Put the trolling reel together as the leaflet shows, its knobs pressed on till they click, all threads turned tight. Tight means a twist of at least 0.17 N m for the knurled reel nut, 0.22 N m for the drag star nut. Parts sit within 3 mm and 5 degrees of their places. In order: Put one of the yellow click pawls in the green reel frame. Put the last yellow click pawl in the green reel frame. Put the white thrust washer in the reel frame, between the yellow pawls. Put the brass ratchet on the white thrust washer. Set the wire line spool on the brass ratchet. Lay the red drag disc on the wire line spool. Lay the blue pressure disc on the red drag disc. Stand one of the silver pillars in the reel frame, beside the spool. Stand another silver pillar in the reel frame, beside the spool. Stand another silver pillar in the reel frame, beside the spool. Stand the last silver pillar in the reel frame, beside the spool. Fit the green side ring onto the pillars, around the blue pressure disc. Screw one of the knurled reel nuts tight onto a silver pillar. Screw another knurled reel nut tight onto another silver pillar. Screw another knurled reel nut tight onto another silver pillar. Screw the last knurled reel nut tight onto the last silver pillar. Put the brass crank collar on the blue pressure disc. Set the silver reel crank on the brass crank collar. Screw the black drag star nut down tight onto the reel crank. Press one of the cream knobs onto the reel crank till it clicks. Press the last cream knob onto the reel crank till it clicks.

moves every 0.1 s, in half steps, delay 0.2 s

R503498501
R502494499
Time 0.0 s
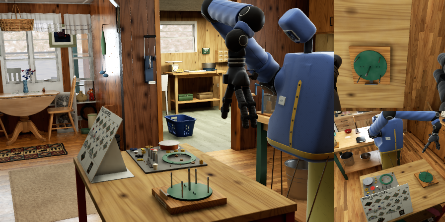C509 R557557571500600501531501405152t500408677i515590678m485590678e555452682

R502486499e499492496
R503474501e497480497
R504464500e497468497
R503456501e499462498
R503446501e504456499
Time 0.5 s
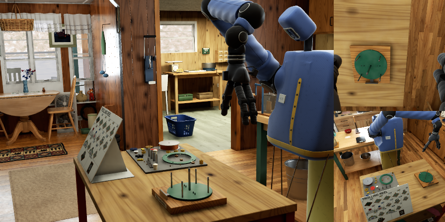C509 R557552571500600501531501405152t500408677i515590678m485590678e554447682

R503448501e502458499
R502454499e499462496
R502458499e497462497
R502454499e499458498
R503452501e499458498
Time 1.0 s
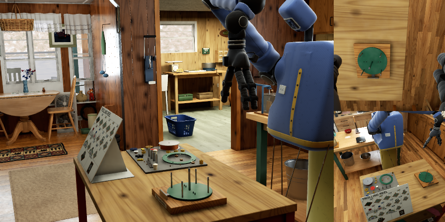C509 R557539571500600500531500405152t500408677i515590678m485590678e555435682

R504456500e497462497
R504456500e497462497
R503456501e499460498
R503454501e499460498
R503456501e497462497
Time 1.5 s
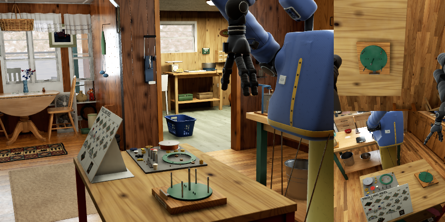C509 R557528571500600500531501405152t500408677i515590678m485590678e555424682

R502456499e497460497
R503454501e499458496
R503454501e499458498
R503454501e499460498
R503458501e497464497
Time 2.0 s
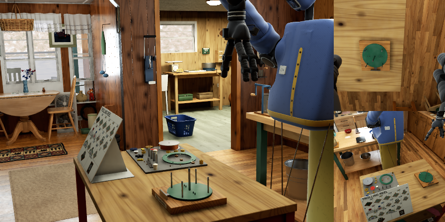C509 R557516571500600501531501405152t500408677i515590678m485590678e555412682

R502466499e494468496
R502480499e494480496
hold
hold
hold
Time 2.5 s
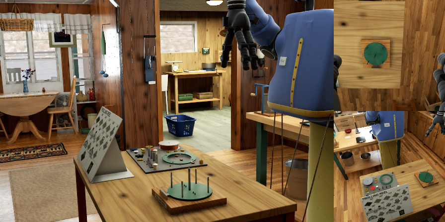C509 R557510571500600501531501405152t500408677i515590678m485590678e554405682

hold
hold
B500501500
B499508497
B498518493
B496529489
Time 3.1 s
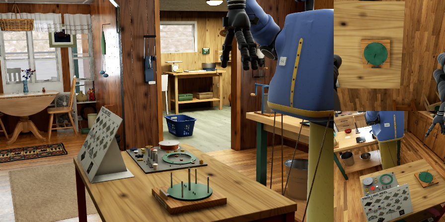C509 R557510571500600500531500405152t500408677i515590678m485590678e555405681

B495540485
B494549481
R505498496 B494555479
B494560478
B493563477
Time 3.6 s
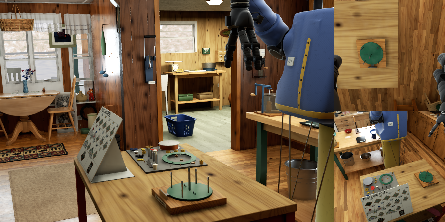C509 R559510559500600501526501403152t500408677i515590678m485590678e564405667

B493562477
B493560478
B494555479
B495548482
B496539486
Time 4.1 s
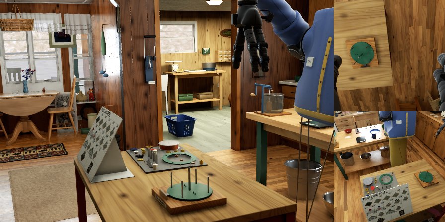C509 R560510540500600501518501402152t500408677i515590678m485590678e574405648

B496529489
B497517494
hold
hold
hold
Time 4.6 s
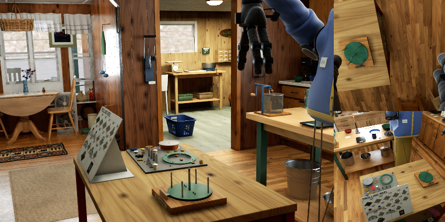C509 R560510530500600501514501401152t500408677i515590678m485590678e577405640

hold
hold
hold
hold
hold
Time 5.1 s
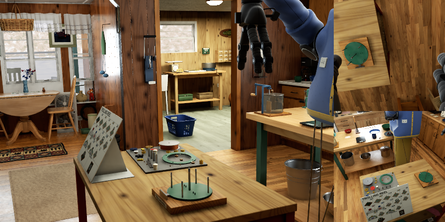C509 R560510531500600501514501401152t500408677i515590678m485590678e578405640

hold
hold
hold
hold
hold
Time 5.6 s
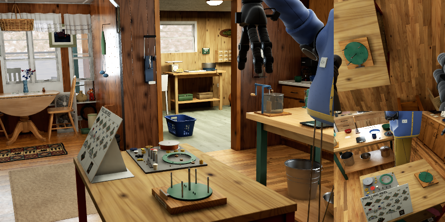C509 R560510531500600501514501401152t500408677i515590678m485590678e578405640

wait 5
R486500526t500506500i500494500m500494500
R468504557500498500500t500512500i500488500m500488500
R449510587499498498500t500511500i500489500m500489500
R442520603501496497500t500510499i500490499m500490499e463506584
R438530608t500507499i500489499m500489499e464508588
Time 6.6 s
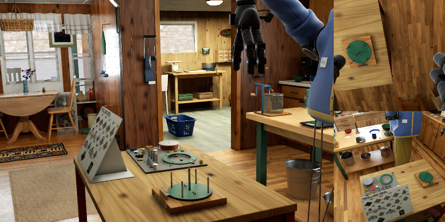C509 R554511541500600500515500401138t500419677i515579679m485579679e573405650

R441538605501496497500t500506500i500489500m500489500e464516586
R441546601t500506500i500488500m500488500e463524584
R443552598502498499500t500507500i500487500m500487500e465526579
R442554596502498499500t500508500i500488500m500488500e468528574
R442556596502496499500t500508500i500488500m500488500e469530571
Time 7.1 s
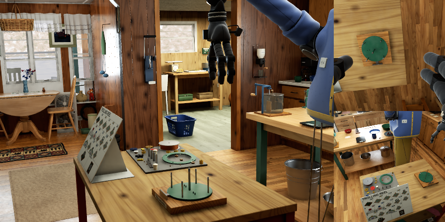C509 R537522569502600501518500402110t500430677i515562678m485562678e564409673

R442558596t500508500i500488499m500488499e473532570
R444556596502498499500t500509500i500488495m500488495e476532569
R444558596502498499500t500509500i500488489m500488489e478534566
R444556596502496499500t500510500i500486484m500486484e479534565
R442556596t500509500i500489487m500489487e482534562
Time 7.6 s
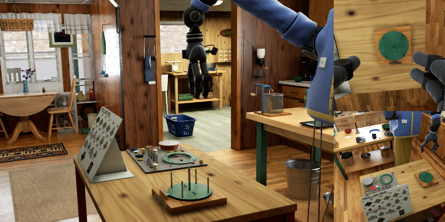C509 R522538596504600501520501402078t500442677i515542673m485542673e557417693

R442558596500498500500t500512493i500490493m500490493e484536559
R444558596500496500500t500512488i500491498m500491498e485538557
R444556596502496499500t500512484i500488499m500488499e487536552
R444556596502498499500t500512488i500495500m500495500e486540550
R442556596500498500500t500509493i500495500m500495500e478564561
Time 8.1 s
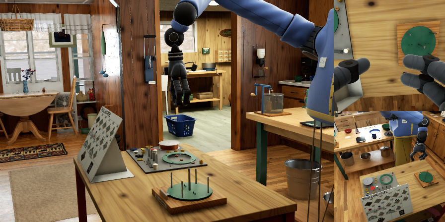C509 R506554622506600502524500403042t500461665i515525660m485525660e554426710

R442556596500498500500t500507498i500497500m500497500e479568563
R441558599502498499500t500505500e483564553
R442556596502496499500t500505500e483572551
R443556594t500507500
R444556596502498499500
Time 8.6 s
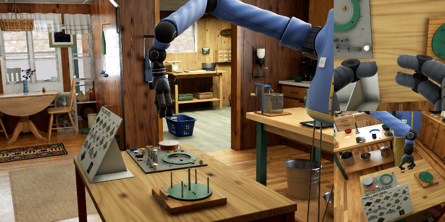C509 R490570648508600502526500404025t500472659i515520660m485520660e550441725

R442556596503498501500t500501500e491558533
R442554596501496502500t500501499i500498499m500498499e489566534
R443558598500496500500t500502500i500500501m500500501
R443558598t500502500i500499500m500499500
R444556596503498501500t500502500i500501500m500501500e486572514
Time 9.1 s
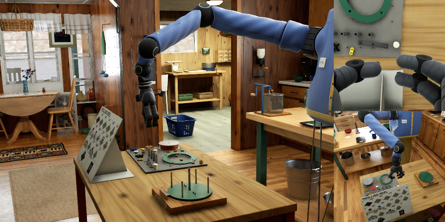C509 R474586675509600502529499404019t500477658i515519660m485519660e548456735

R447550588503498501500
R454546577502498499500
R467530555501498502500
R480518533501498502500
R489510521
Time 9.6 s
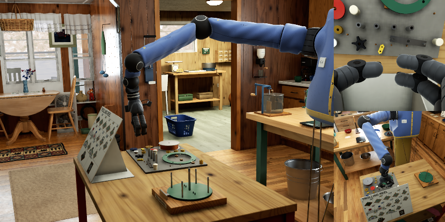C509 R461600697511599502531499405018t500479658i515520660m485520660e545469738

R491506516
R495502508
hold
hold
hold
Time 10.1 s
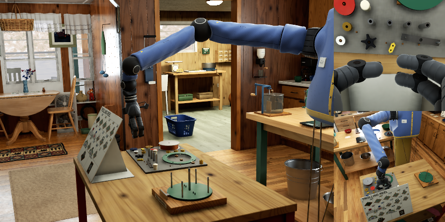C509 R458602701510599503531499405018t500479658i515520660m485520660e545471737

hold
R504496499
R506496498
R507494495
hold
hold
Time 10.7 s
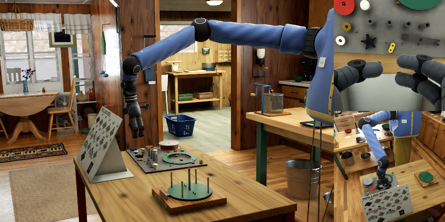C509 R459602701510599503531500405018t500479658i515520660m485520660e545471738

hold
R506518498
R507544495e491546493
R507562495e490566495
R507564495
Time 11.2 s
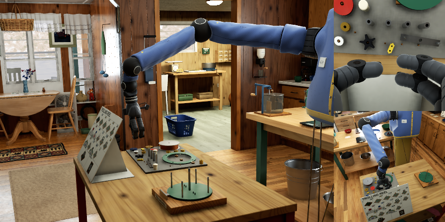C509 R459606700510599503531500405018t500479658i515520660m485520660e544474738

R507554495
R506540493
R505518496
hold
hold
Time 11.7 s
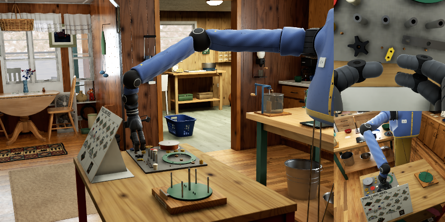C509 R460619700510599503531500405018t500479658i515520660m485520660e543484737

hold
hold
R502500499500510500500
R502502499500520500500t500503498i500497499m500497499
R503506501500528500500t500501500i500499500m500499500
R501508502500534500500t500504499i500497499m500497499
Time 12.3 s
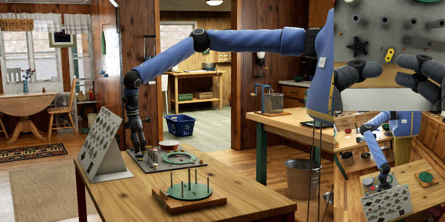C509 R460620700510599502527500404018t500479658i515520660m485520660e543486738

R503510501500534500500t500501501i500499501m500499501
R503512501500530500500t500501500i500498500m500498500
R502520499500518500500t500498501i500501501m500501501
R504532499500508500500t500500501i500500501m500500501
R503538497
